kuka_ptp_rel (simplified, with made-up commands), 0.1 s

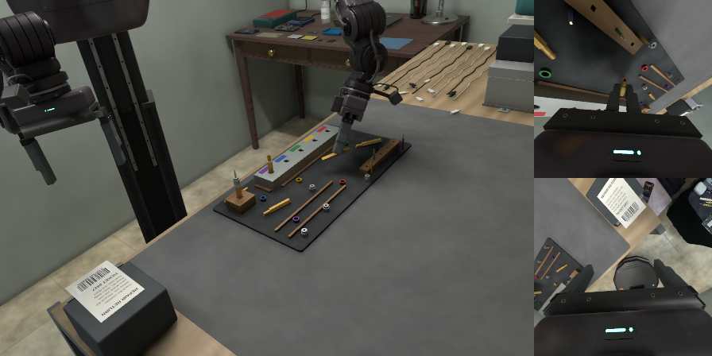R joints 10 -4 -24 113 2 -114 32, 460 -53 221, 16 7 -99, -16 -98 -10, 110. L joints 52 86 -96 85 -33 30 -23, 365 452 58, 19 -48 -86, 86 -34 38, 10. Torso joints 834. Base. Camera 1133 91 539, -82 20 -54, 31 94 -13

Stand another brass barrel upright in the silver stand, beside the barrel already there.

L: PTP_REL {A1 -0.63, A2 2.17, A3 -0.36, A4 3.93, A5 3.08, A6 -3.15, A7 -2.00}
L: GRIP(0.4)
